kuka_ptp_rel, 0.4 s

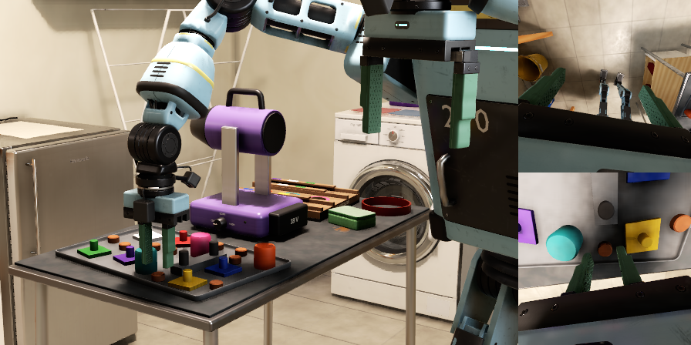R joints -48 141 11 91 127 -34 -6, 463 -426 44, 0 1 -100, -38 93 1, 36. L joints 110 33 -68 83 -90 114 -130, 526 215 360, 1 0 -100, 0 -100 0, 110. Torso joints 484. Base. Camera 1165 781 483, -60 -78 -20, -79 61 0

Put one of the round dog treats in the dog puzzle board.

R: PTP_REL {A1 -3.83, A2 -2.29, A3 4.16, A4 -1.48, A5 -5.27, A6 -1.01, A7 2.87}
L: PTP_REL {A1 -0.07, A2 -0.07, A3 -0.06, A4 -0.12, A5 -0.05, A6 -0.05, A7 -0.06}
